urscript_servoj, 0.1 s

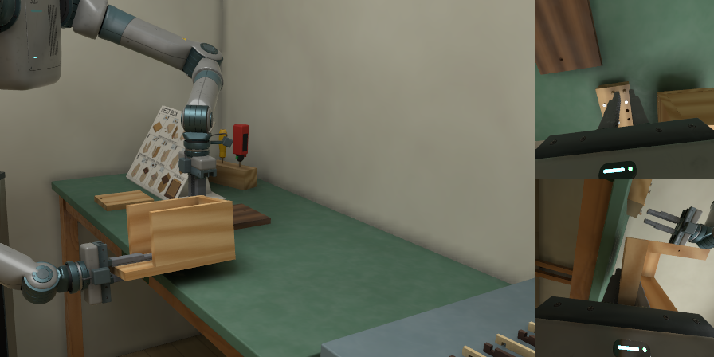R joints -21 16 -2 86 137 -43 132, 454 -204 42, 80 59 0, -9 12 99, 18. L joints 69 20 -107 101 65 -71 125, 501 45 81, 0 0 -100, 61 -79 0, 21. Torso joints 880. Base. Camera 812 -1563 599, -8 97 -25, 100 9 3
servoj([-0.3635, 0.2729, -0.0383, 1.4980, 2.3834, -0.7430, 2.2963]) # right
rq_move(220) # right
servoj([1.2129, 0.3543, -1.8637, 1.7567, 1.1384, -1.2462, 2.1877]) # left
rq_move(214) # left
set_torso([0.880])
set_base([0.000, 0.000, 0.0000])

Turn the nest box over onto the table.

servoj([-0.3423, 0.2524, -0.0536, 1.3979, 2.4391, -0.8123, 2.3487]) # right
rq_move(255) # right
set_base([0.000, 0.000, 0.0002])
